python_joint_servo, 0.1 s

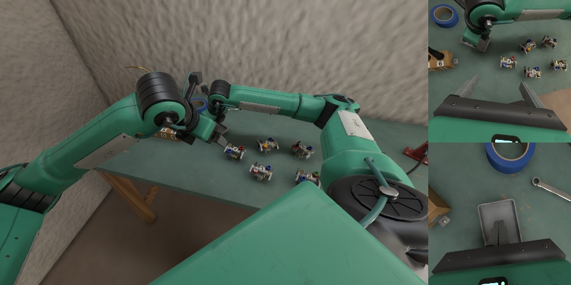R joints 69 58 -72 111 -118 83 38, 615 -315 26, 36 -5 -93, 20 -97 13, 0. L joints 75 0 -65 113 -116 91 39, 418 -193 178, 20 -52 -83, -91 -42 5, 94. Torso joints 561. Camera 124 -43 502, 59 -34 -73, -50 -86 0
right.servo_j([1.213, 1.006, -1.248, 1.933, -2.064, 1.457, 0.666])
right.gripper.move(0.000)
left.servo_j([1.312, -0.002, -1.129, 1.977, -2.019, 1.596, 0.677])
left.gripper.move(0.094)
torso.move(0.561)

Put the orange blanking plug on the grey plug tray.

right.servo_j([1.212, 1.006, -1.248, 1.932, -2.062, 1.456, 0.665])
right.gripper.move(0.015)
